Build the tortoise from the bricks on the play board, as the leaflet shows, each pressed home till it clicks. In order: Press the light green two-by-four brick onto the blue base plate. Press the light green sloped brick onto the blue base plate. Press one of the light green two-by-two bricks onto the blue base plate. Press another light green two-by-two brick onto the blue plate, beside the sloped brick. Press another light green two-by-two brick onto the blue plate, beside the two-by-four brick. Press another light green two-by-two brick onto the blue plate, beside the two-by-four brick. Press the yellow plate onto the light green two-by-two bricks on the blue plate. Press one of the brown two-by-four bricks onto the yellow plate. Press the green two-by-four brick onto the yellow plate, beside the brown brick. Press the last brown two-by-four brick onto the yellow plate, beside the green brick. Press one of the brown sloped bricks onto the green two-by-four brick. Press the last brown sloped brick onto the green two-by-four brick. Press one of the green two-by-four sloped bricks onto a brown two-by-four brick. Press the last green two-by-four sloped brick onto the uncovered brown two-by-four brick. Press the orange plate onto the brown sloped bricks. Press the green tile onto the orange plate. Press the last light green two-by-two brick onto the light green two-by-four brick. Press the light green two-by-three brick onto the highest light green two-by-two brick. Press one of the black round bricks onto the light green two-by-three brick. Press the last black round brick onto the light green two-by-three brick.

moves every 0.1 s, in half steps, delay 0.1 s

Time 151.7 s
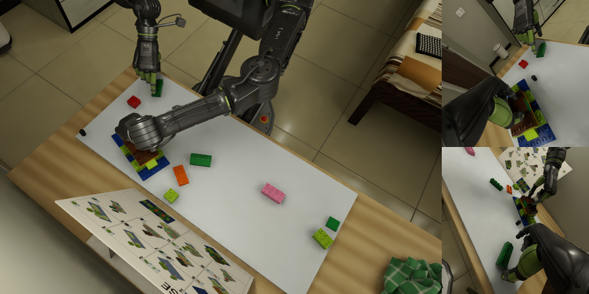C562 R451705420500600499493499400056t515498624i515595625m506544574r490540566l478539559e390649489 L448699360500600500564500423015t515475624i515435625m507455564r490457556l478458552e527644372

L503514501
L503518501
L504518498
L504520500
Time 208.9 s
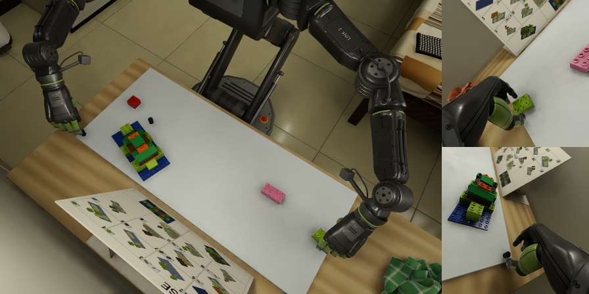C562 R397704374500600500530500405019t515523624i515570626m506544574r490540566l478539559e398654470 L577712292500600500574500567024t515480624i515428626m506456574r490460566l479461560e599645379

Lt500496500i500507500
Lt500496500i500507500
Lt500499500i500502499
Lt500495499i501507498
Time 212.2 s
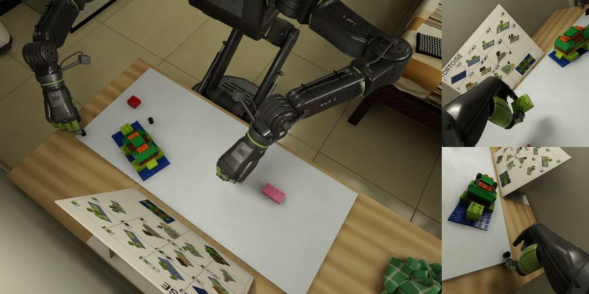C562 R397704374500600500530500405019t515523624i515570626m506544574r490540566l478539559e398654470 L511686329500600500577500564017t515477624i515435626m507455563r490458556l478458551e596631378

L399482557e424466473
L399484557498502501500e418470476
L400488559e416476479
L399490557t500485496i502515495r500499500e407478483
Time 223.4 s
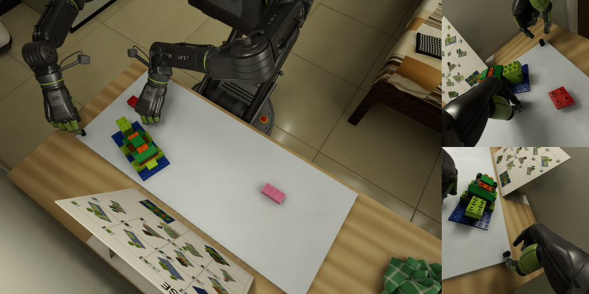C562 R396704374500600500530500405019t515523624i515570626m506544574r490540566l478539559e398654470 L448713387500600500546500589000t516461625i517448626m506457574r490460566l479461559e521631375

Lt499501499i499495501m500500499r500500499l501500499
Lt499511500i498482502m500500502r500500501l501500501
Lt499515500i498478502m500500503r500500502l500500502
Li498480501l500500502
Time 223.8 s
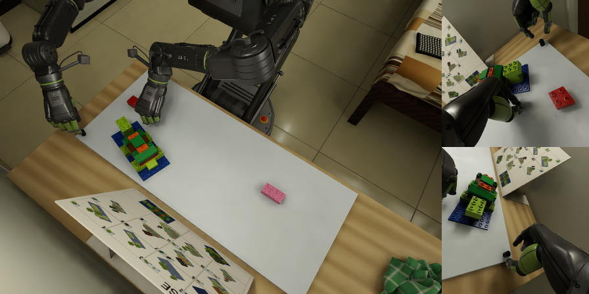C562 R396704374500600500530500405019t515523624i515570626m506544574r490540566l478539559e398654470 L448713387500600500546500589000t515464624i516448626m506457572r490460564l479461558e521631375

L501498502i499491499
hold
hold
hold
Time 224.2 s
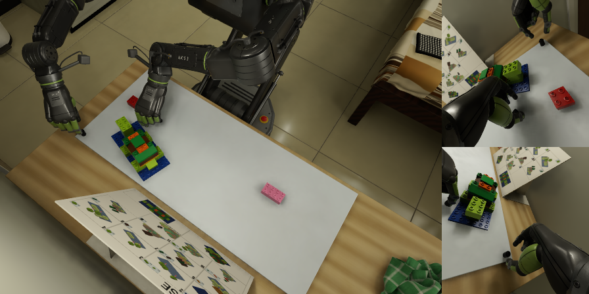C562 R397704374500600500530500405019t515523624i515570626m506544574r490540566l478539559e398654470 L448713387500600500546500589019t515477625i515430626m506457575r490460566l479461560e521631375

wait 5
L503494501
L503486501
L503476501
L503466501
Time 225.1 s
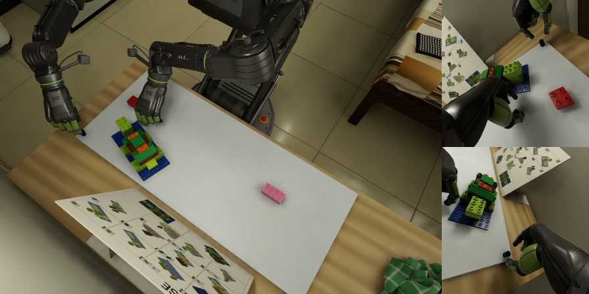C562 R396704374500600500530500405019t515523624i515570626m506544574r490540566l478539559e398654470 L448712387500600500546500589019t515477625i515430626m506457575r490460566l479461560e522631375

L503466501
L503476501
L503488501
hold
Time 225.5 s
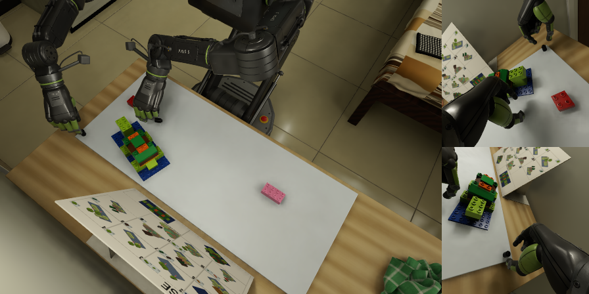C562 R396704374500600500530500405019t515523624i515570626m506544574r490540566l478539559e398654470 L448706387500600500546500589019t515477625i515430626m506457575r490460566l479461560e523628375

hold
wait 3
L509494505
L518492511
L521494512500502500500
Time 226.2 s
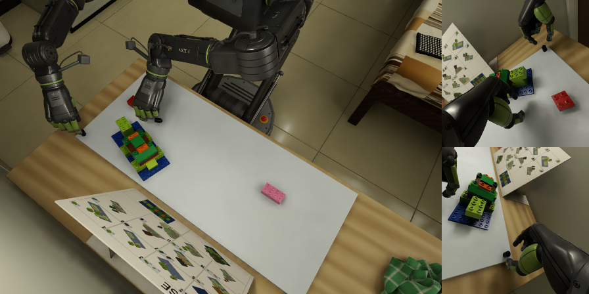C562 R396704374500600500530500405019t515523624i515570626m506544574r490540566l478539559e398654470 L449705387500600500546500589019t515477625i515430626m506457575r490460566l479461560e523627375

L518498511
L512500508
L506502504
L503502503
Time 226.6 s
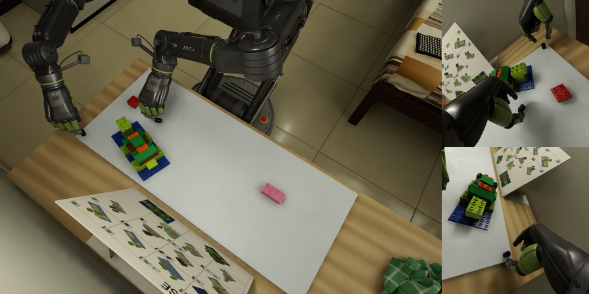C562 R397704374500600500530500405019t515523624i515570626m506544574r490540566l478539559e398654470 L452705389500600500547500588019t515477625i515430626m506457575r490460566l479461560e525627374

hold
hold
hold
hold
L505518497t500493500i500507500e499508498
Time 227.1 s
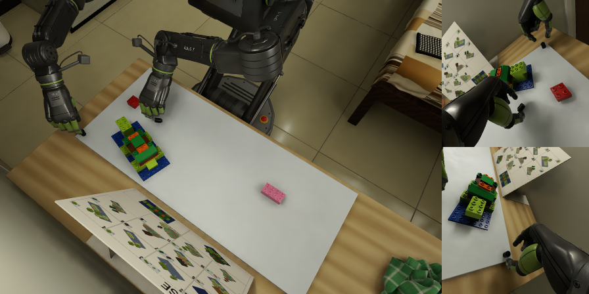C562 R396704374500600500530500405019t515523624i515570626m506544574r490540566l478539559e398654470 L452705390500600500547500588019t515477625i515430626m506457575r490460566l479461560e525627374

L507536497e498518496
L505532497t500493500i500507500e494516501
L504518498t500494500i501507500e497514499
L502506499500500500500t500494500i501507500e501510497
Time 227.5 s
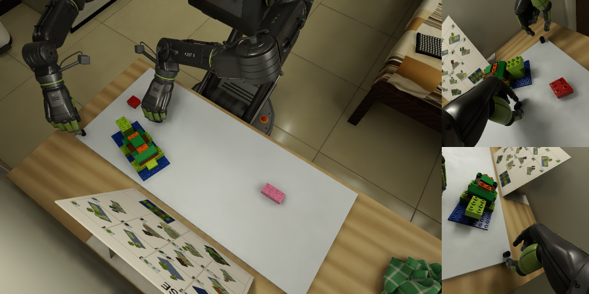C562 R397705374500600500530500405019t515523624i515570626m506544574r490540566l478539559e398654470 L453711389500600500547500588009t515470625i515437626m506457574r490460566l479461560e524630374

L503502501t500494500i500502500e498500501
L503504503t500494499e498502501
L503506503t500494499
Lt500495500
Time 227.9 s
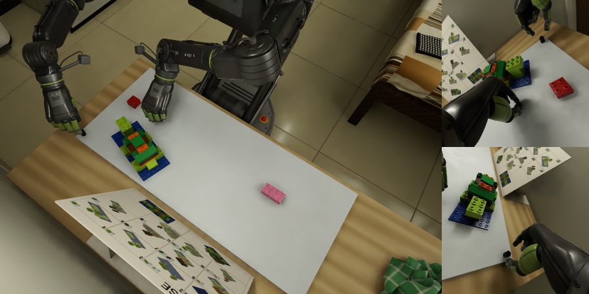C562 R397705374500600500530500405019t515523624i515570626m506544574r490540566l478539559e398654470 L453712389500600500547500588000t515464625i516441626m506457575r490460566l479461560e524630374

L503506501t500496500
Lt500496500
Lt500498499i501506499m500500499
Lt501495498i502511497m500500497r500500498l500500498
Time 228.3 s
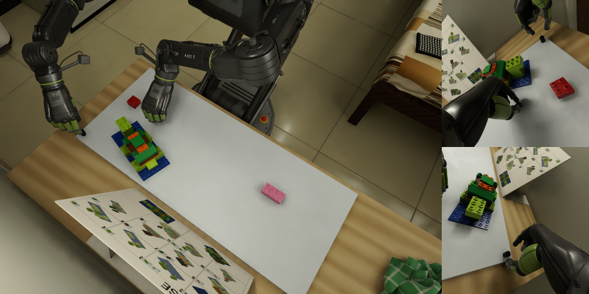C562 R396704374500600500530500405019t515523624i515570626m506544574r490540566l478539560e398654470 L453712389500600500547500588000t515459625i515439626m506456575r490460566l479461560e524631374

Lr500500497
L503498501500500500500i501508498m500500497l501500497
Lt500494498i501506498m500500497r500500497
Lt500495498m500500497r500499498l500499498
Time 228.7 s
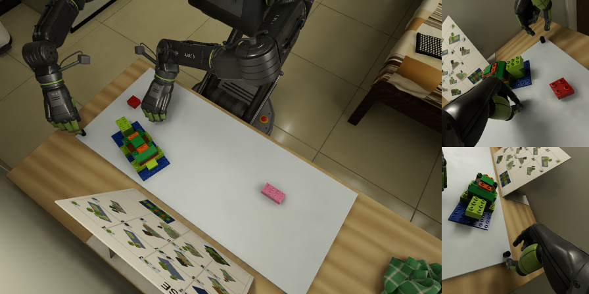C562 R396704374500600500530500405019t515523624i515570626m506544574r490540566l478539559e398654470 L453712389500600500547501588000t516458624i516445625m506456571r490460563l479461557e524630374

Li501505498r500499498
L503498501l500499499
hold
hold
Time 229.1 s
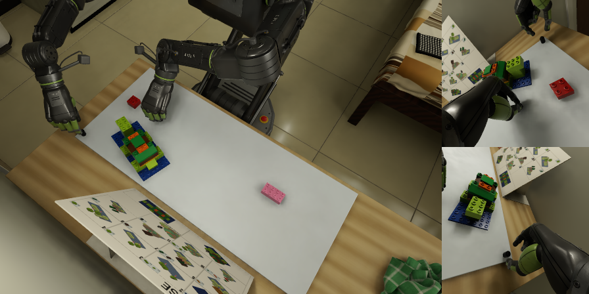C562 R396704374500600500530500405019t515523624i515570626m506544574r490540566l478539559e398654470 L453712389500600500547500588000t516457623i517446625m506456569r490459561l479460556e524630374

Lm500500499l500500499
hold
Lt500498499i500502499m500500501l500501500
Lt499507501i499494501m500500502r500500502l500500502
Lt499516501i499487501r500499503l500500503
Lt500518501i499485501m500500502r499499503
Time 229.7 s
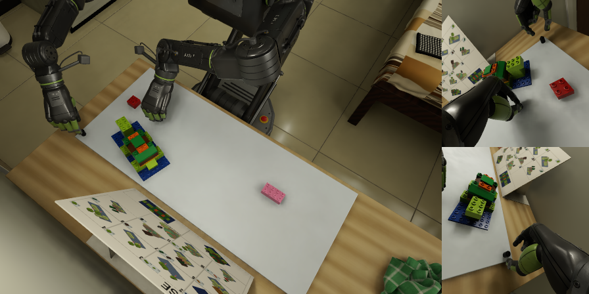C562 R396704374500600500530500405019t515523624i515570626m506544574r490540566l478539559e398654470 L453712389500600500547500588000t516458623i516445624m506456569r490459561l478460555e524630374

Lt500514500i499486500m500500502r500500502
Lt500507500i499494500m500500502l500500501
Lm500500502r500501501
Li500501500m500500502r500501501
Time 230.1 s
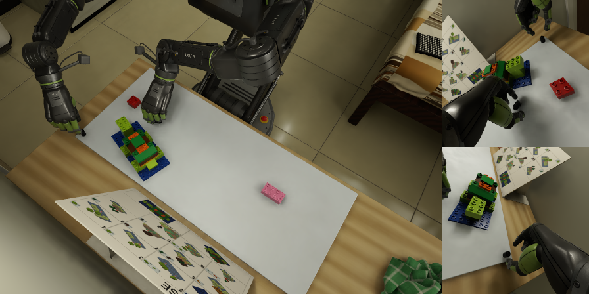C562 R396704374500600500530500405019t515523624i515570626m506544574r490540566l478539559e398654470 L453712389500600500547500588019t515476624i515429625m506456572r490459564l478460558e524630374

Lr500501501l501501501
hold
L503496501m500500501
L503492503
L503482503502502499500
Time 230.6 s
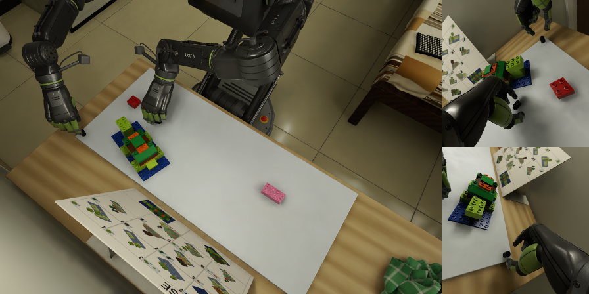C562 R396704374500600500530500405019t515523624i515570626m506544574r490540566l478539559e398654470 L453712389500600500547500588019t515477624i515429625m506456574r490460566l479461559e524630374

L503468503
L503468501
L503480501
L503490501
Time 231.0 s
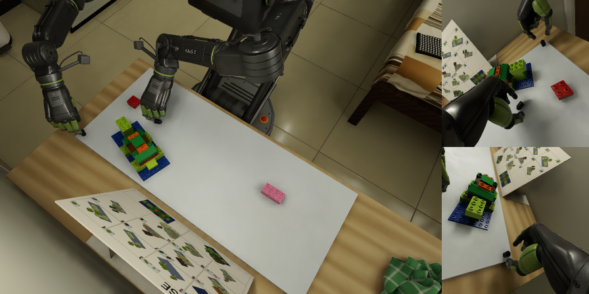C562 R396704374500600500530500405019t515523624i515570626m506544574r490540566l478539559e398654470 L453707389500600500548499588019t515477624i515429625m507457574r490460566l479461559e526627374

hold
hold
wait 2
L500516500t500495500i500505500
L499534498498498501500
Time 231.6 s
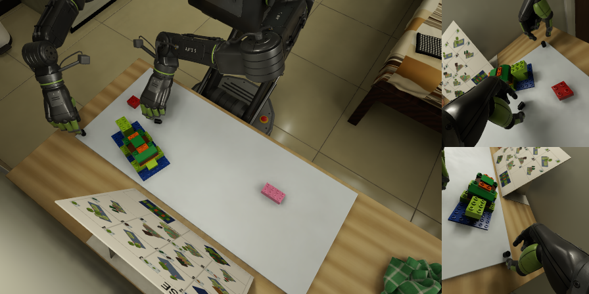C562 R396704374500600500530500405019t515523624i515570626m506544574r490540566l478539559e398654470 L453706389500600501548499588019t515477624i515429625m507457574r490460566l479461559e526627374

L502530499t500495500i500505500
L502518499t500496500i500505500
Lt500496500i500505500e496500502
L503502501t500496500i500505500
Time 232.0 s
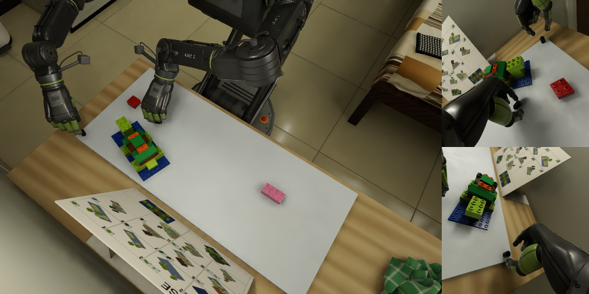C562 R396704374500600500530500405019t515523624i515570626m506544574r490540566l478539559e398654470 L453712389500600500547500588011t515471624i515435625m507457574r490460566l479461559e525631374

L503502503t500496500i500499500
L503504501t500496500
L503504501t500496500
L503504501t500496500
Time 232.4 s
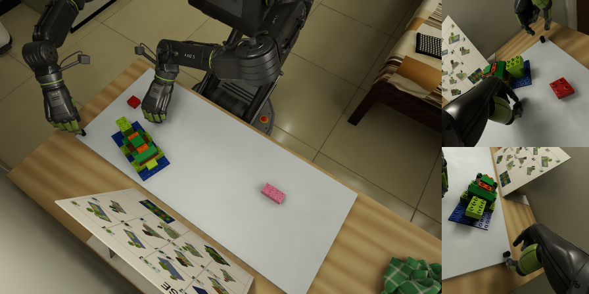C562 R396704374500600500530500405019t515523624i515570626m506544574r490540566l478539559e398654470 L453712389500600500547500588006t515467624i515436625m507456574r490460566l479461559e524631374

Lt500496500
Lt500496500
Lt500496500
Lt500496500
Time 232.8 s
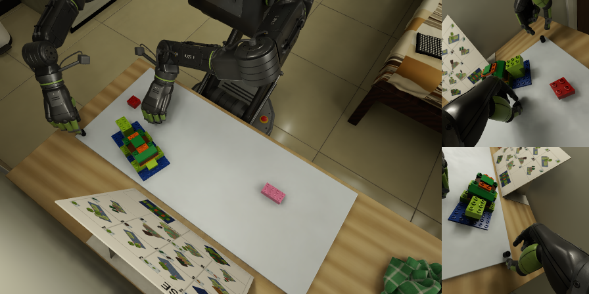C562 R396704374500600500530500405019t515523624i515570626m506544574r490540566l478539559e398654470 L453712388500600499547501588003t516463624i515434626m507456574r490460566l479461559e524631374

Lt500496500
Lt500497499i501505499m500500499
Lt500495498i501508498m500500497r500499498l500500498
Lr500500497
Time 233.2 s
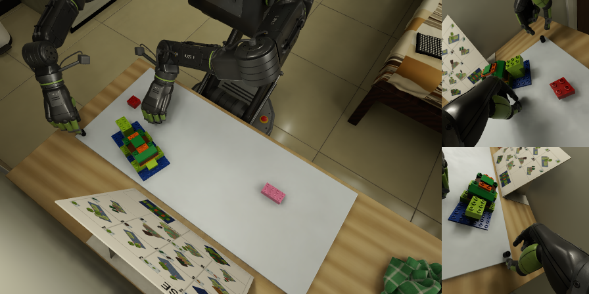C562 R396704374500600500530500405019t515523624i515570626m506544574r490540566l478539559e398654470 L453712388500600499547501588000t516458624i515435626m507456574r490460566l479461559e524631374

Lm500500497l500500497
Lm500500497r500500497
Lt500498499m500500497l500499498
hold
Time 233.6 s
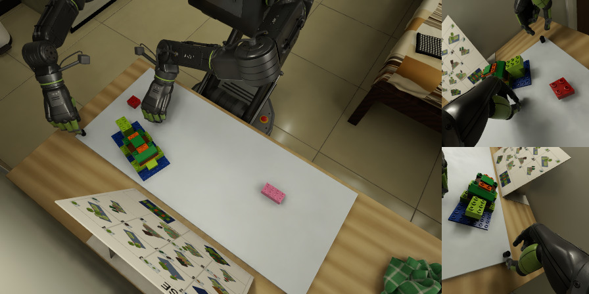C562 R396704374500600500530500405019t515523624i515570626m506544574r490540566l478539559e398654470 L453712389500600499547501588000t516455623i516440624m507456571r490460563l479461556e524631374

Lr500499499
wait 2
L497488499502502499500
L488472492502506499500
L475456483500514500500i500503499
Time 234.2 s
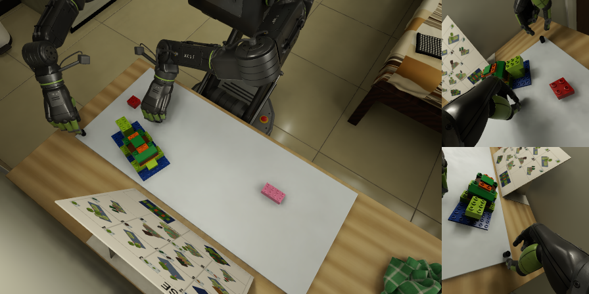C562 R396704374500600500530500405019t515523624i515570626m506544574r490540566l478539559e398654470 L452712388500600500548500588000t516455623i516441624m507456569r490459561l478460555e524630374

L466446478500524500500t500497499i500504499m500500499r499500499l500500499
L462446475500530500500t499502502i499499502m499500506r500501505l500501504e512470501
L476466482500520500500
L493488494i500501501
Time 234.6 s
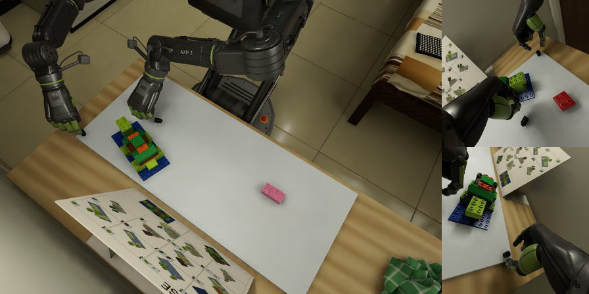C562 R397704374500600500530500405019t515523624i515570626m506544574r490540566l478539559e398654470 L445701384500600500561500579000t516455623i516442624m507456569r490459561l478460555e526625374

Li501505500m500500502
L503498501500500500500i501506500
Li501505500
Li500505500
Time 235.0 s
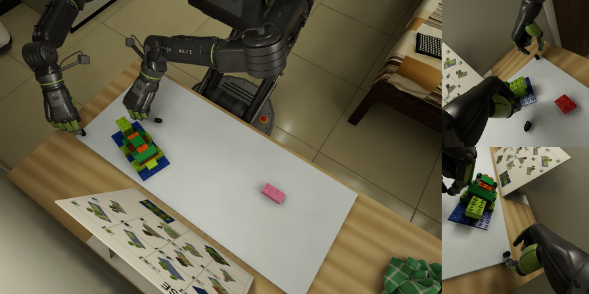C562 R396704374500600500530500405019t515523624i515570626m506544574r490540566l478539559e398654470 L444700383501600500564499577000t515457625i516444626m506457575r490460566l478461559e527624374

Lt501493498i501507498m500500499l501500500
Lt501489496i502511496m500500497r500500497l501500497
Lt501494498i501505498
Lm500500497
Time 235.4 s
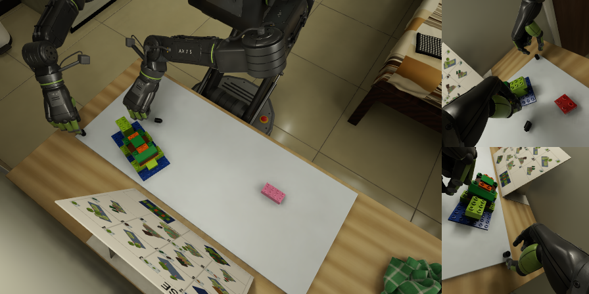C562 R396704374500600500530500405019t515523624i515570626m506544574r490540566l478539559e398654470 L444700383501600500564499577000t515457625i517447626m506457574r490460565l479461559e527624374

Lt500496498m500500497r500500497l500499498
Lm500500497r499499498
Li501504498m500500497
Li501504499
hold
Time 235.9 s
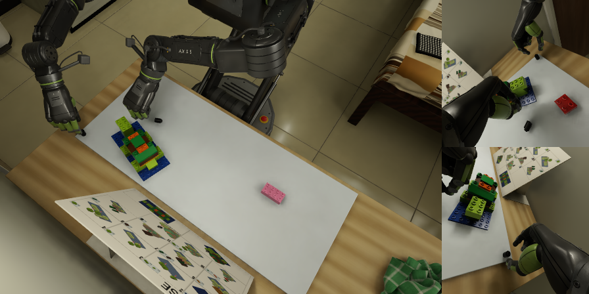C562 R396704374500600500530500405019t515523624i515570626m506544574r490540566l478539559e398654470 L444700383501600500564499577000t515457624i517446625m506456568r490459561l479460555e527624374

R493494508
R481490515
R472488521 Lt500496499
R470486525
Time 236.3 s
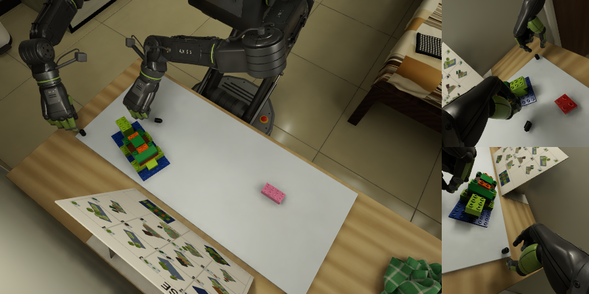C562 R393703376500600500530500405019t515523624i515570626m506544574r490540566l478539559e397653471 L444700383501600500564499577000t515457624i517446626m506456568r490459561l479460555e527624374

R471490524
R471496522
R482502517
R494500507 Li500503498
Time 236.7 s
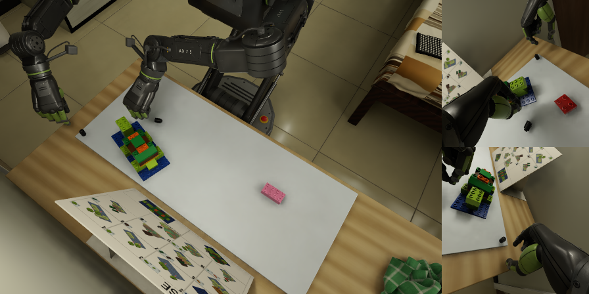C562 R387702381500600500530500405019t515523624i515570626m506544574r490540566l478539559e395653475 L444700383501600500564499577000t515457624i517446626m506456568r490459561l479460555e527624374

hold
Lt500496498i500503499
Lt501497498
hold
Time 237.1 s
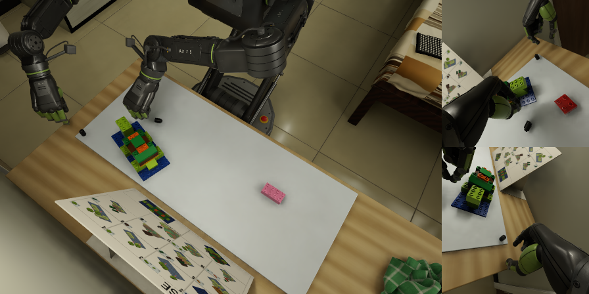C562 R386703381500600500530500405019t515523624i515570626m506544574r490540566l478539560e395653475 L444700383501600500564499577000t514457624i516445626m506456568r490459561l479460555e527624374

L504494500t501498499i501503499
L511486504500496500500t500504500i500496500m500500502r500500501l500501501
L516480506500490500500t500515501i499487501m500499504r500500502l501501503
L519478507499478503500t500520500i498483500m500499504r500499503l500501504
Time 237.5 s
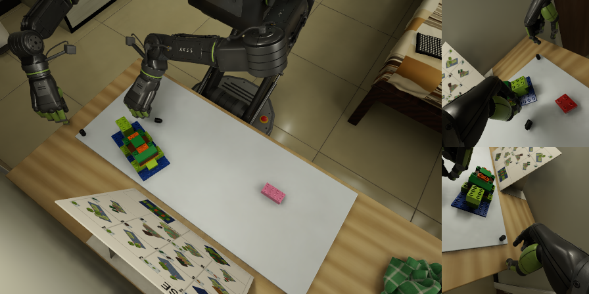C562 R386703381500600500530500405019t515523624i515570626m506544574r490540566l478539560e395653475 L445699383501600500563499578000t515458624i517446626m506456568r490459561l478460555e527623374

L519476507499466503500m500499503r500499503
L518476510500458500500t500509500m500500502r500500502l500500502
L519476509500454500500e474484516
L519476507500458500500i500499500r500501501e477482517
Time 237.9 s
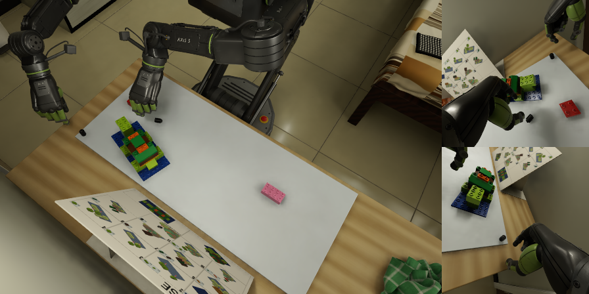C562 R386703381500600500530500405019t515523624i515570626m506544574r490540566l478539559e395653475 L449694385500600500539500592021t515478624i515429626m506456573r490459565l478461559e525621376

L519476507500464500500t500499500m500501501
L519478509500474500500
L519482507500486500500
L513492505
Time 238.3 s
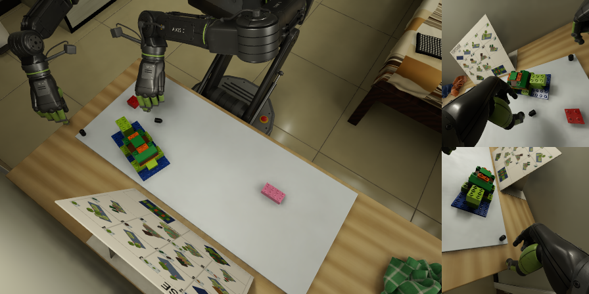C562 R386703381500600500530500405019t515523624i515570626m506544574r490540566l478539560e395654475 L452689386500600500516500599020t515477624i515429626m506457574r490460566l478461559e522617378

L508498503
L504500500
hold
hold
hold
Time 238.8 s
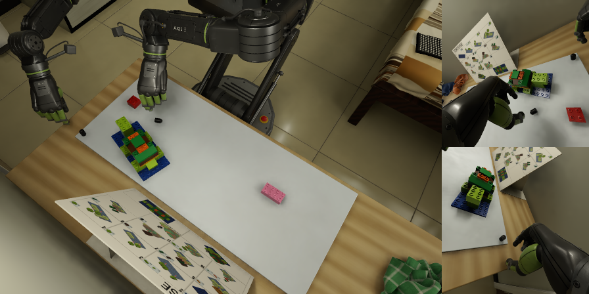C562 R386703381500600500530500405019t515523624i515570626m506544574r490540566l478539559e395654475 L453689387500600500515500599020t515477624i515429626m506457574r490460566l478461559e523617378

hold
L508510498502500514500
L513522499503500530500
L516526497504500533500
L516526497504500533500
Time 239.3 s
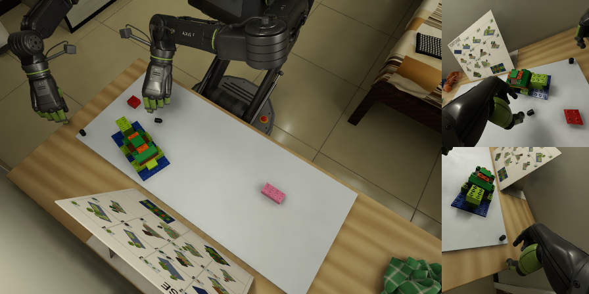C562 R386703381500600500530500405019t515523624i515570626m506544574r490540566l478539560e395654475 L454692387486599502515500599020t515477624i515429626m506457574r490460566l478461559e527619375

L514526498505500535500
L513528500505500535500e545534479
L513528500505500535500e544540482
L513526499505502535500
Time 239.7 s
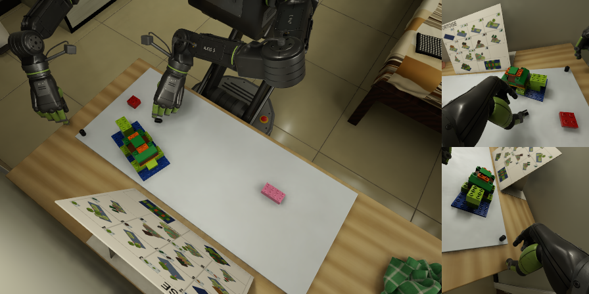C562 R386703381500600500530500405019t515523624i515570626m506544574r490540566l478539560e395654475 L456698386462592505515500599020t515477624i515429626m506457574r490460566l478461559e537626370

L514528498504502533500
L514528498504500533500e553572487
Re501496497 L513528499505500535500e560584492
L512528497505500535500e566592500
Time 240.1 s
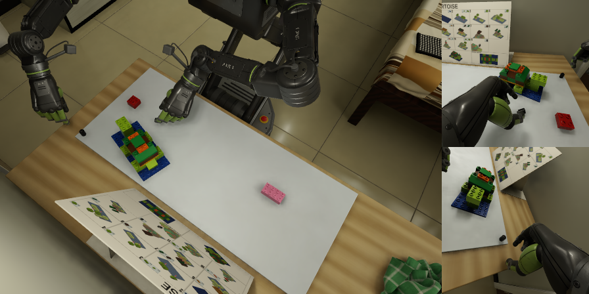C562 R386702381500600500530500405019t515523624i515570626m506544574r490540566l478539560e395653475 L458704386440579509515500599020t515477624i515429626m506457574r490460566l478461559e548639367

L513530499505500535500e565590508
L511526499503500531500e558582515
L503524501502500519500e533560514
L492520502e504536509
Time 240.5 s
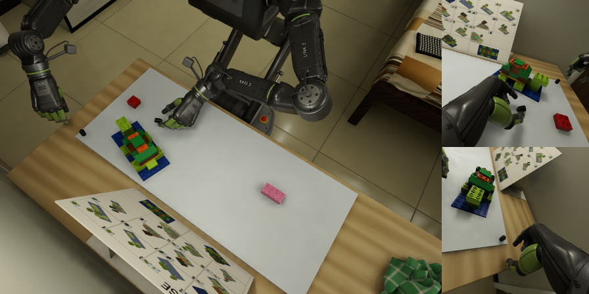C562 R386702381500600500530500405019t515523624i515570626m506544574r490540566l478539560e395653475 L459710386423563512515500599020t515477624i515429626m506457574r490460566l478461559e562658368

L484518503e490528507
L484516503e486528508
L486512504e492524506
L490508502e494518505
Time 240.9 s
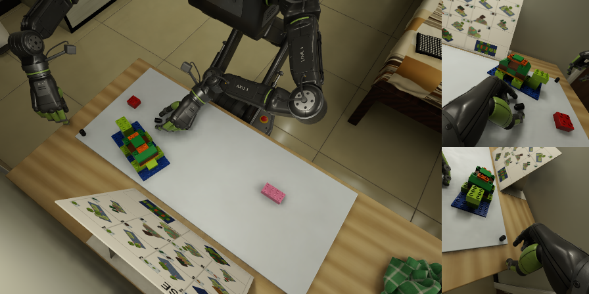C562 R386703381500600500530500405019t515523624i515570626m506544574r490540566l478539560e395653475 L456714386422562512515500599020t515477624i515429626m506457574r490460566l479461559e561665370

hold
hold
hold
Lt500496500i500504500
R501498502 L497504503502502504500
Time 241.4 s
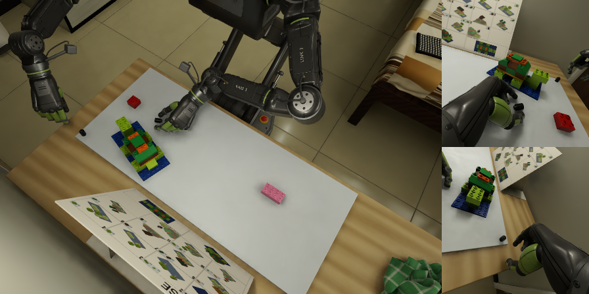C562 R387702381500600500530500405019t515523624i515570626m506544574r490540566l478539560e395653475 L455714386423563511515500599020t515477624i515429626m506457574r490460566l479461559e561667371

Lt500496500i500504500
Lt500496500i500504500
Li500504500
Lt500497500i500505500
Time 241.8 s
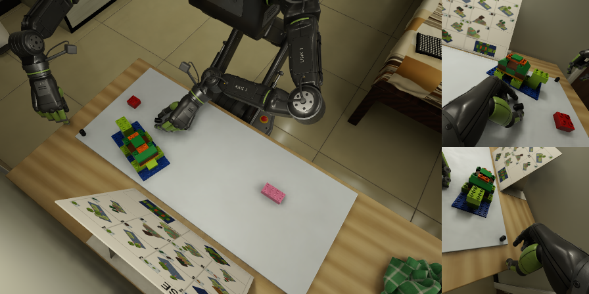C562 R387702381500600500530500405019t515523624i515570626m506544574r490540566l478539560e395653475 L455714386423563512516501599012t515472624i516433626m506457574r490460566l479461559e561667371

Lt500497500i500505500
Lt500497500i500505500
Lt500497500i500505500
Lt500496500i501505500
